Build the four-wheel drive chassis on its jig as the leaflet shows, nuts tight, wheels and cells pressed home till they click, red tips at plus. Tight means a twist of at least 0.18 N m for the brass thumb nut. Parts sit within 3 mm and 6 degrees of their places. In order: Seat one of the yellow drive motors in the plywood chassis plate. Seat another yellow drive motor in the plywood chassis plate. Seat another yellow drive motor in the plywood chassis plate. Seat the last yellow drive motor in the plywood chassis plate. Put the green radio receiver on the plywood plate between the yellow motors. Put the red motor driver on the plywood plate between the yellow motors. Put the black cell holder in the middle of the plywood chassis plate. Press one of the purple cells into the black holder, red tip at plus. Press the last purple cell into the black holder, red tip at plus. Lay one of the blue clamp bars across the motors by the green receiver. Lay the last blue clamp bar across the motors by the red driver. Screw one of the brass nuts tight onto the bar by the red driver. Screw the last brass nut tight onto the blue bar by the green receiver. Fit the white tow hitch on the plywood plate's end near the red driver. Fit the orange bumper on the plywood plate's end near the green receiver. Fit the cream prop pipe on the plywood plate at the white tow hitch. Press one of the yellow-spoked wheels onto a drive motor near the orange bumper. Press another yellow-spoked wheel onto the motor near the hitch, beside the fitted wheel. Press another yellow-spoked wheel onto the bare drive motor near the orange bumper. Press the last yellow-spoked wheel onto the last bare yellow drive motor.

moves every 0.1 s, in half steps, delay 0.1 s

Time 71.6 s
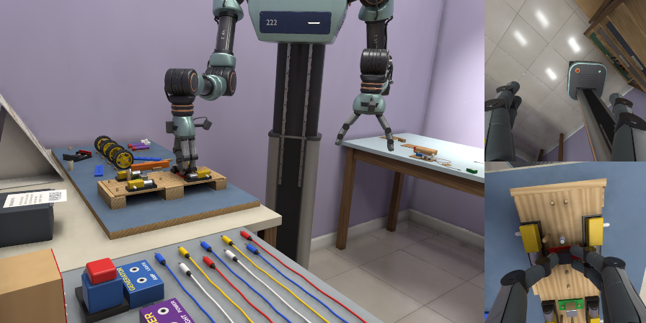C516 R461575501502600499551498414016t500483645i512515647m488516646e481520579 L592558524500600500404500528126t500575645i512426647m488426647e620517596

Rt500503499i500496499m500497499
Rt500501500i500499500m500499500
Rt500499500i500501500m500501500
Rt500498500i500502500m500502500
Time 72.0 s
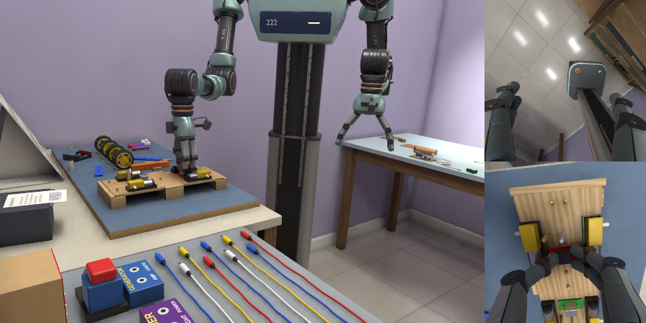C516 R461575501502600499551498414016t500482645i512515647m488516647e481520579 L592558524500600500404500528126t500575645i512426647m488426647e620517596

Rt500497500i500504500m500504500
Rt500497500
Rt500499500i500504500
Rt500499500
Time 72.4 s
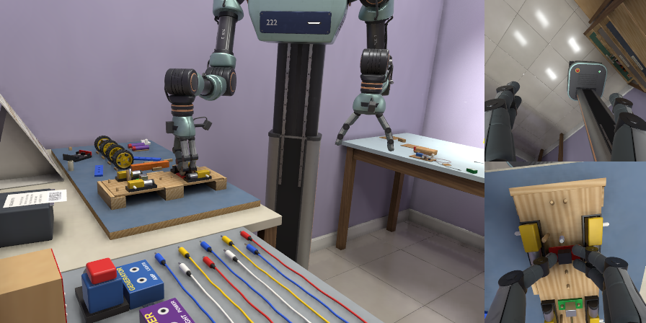C516 R461575501502600499551498414023t500479646i512519647m488519647e481520579 L592558524500600500404500528126t500575645i512426647m488426647e620517596

R501496502i500501499
R501480502
R500462503
R500448503502500503500
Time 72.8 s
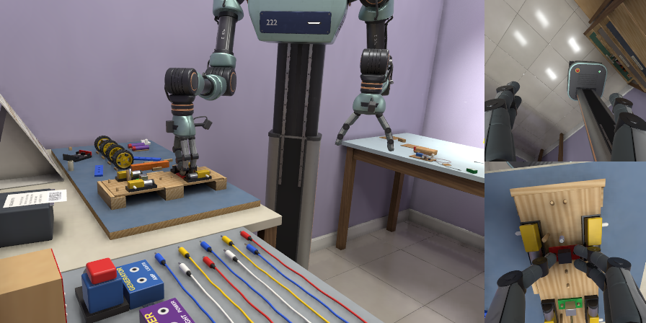C516 R461574501502600499551498414025t500478646i512520647m488520647e481520579 L592558524500600500404500528126t500575645i512426647m488426647e620517596

R501448502504500505500
R503466500
R502488503
hold
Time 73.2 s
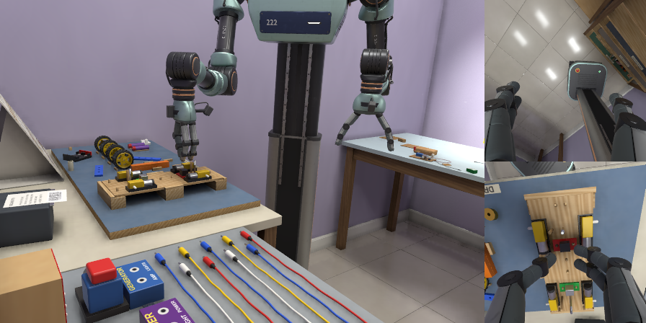C516 R461565501500600500552500414025t500478646i512520646m488520647e482520577 L592558524500600500404500528126t500575645i512426647m488426647e620517596

hold
hold
hold
R479492516498516501500t500492500i500508500m500509500
R456486531498532501500t500483500i500517500m500517500
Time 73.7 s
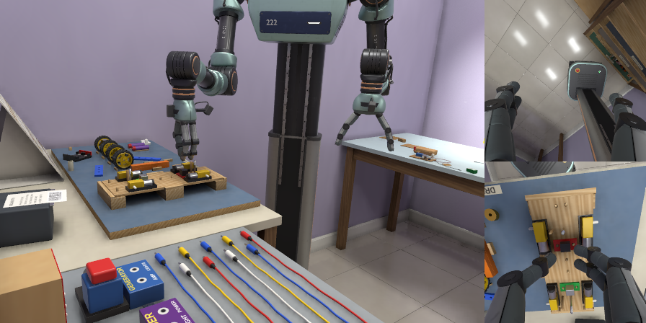C516 R461564501500600500552500414025t500478646i512520646m488520647e482520577 L592558524500600500404500528126t500575645i512426647m488426647e620517596

R429490548500550500500t500481500i500520500m500519500
R410498557500562500500i500514500
R401502564500570500500
R399502566500572500500m500503500
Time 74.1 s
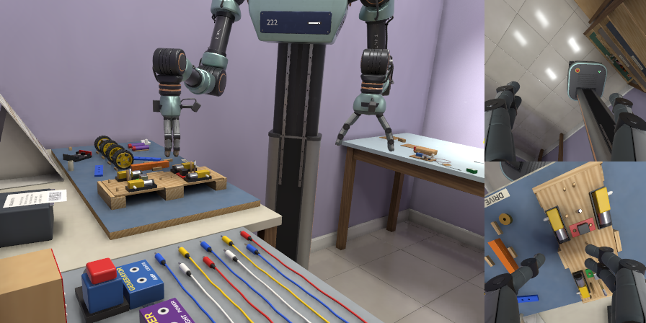C516 R448563510499600500521500402062t500460646i512539647m488538647e469520585 L592558524500600500404500528126t500575645i512426647m488426647e620517596

R405502564500570500500
R405502564500570500500
R405502564500570500500
R405502564500568500500
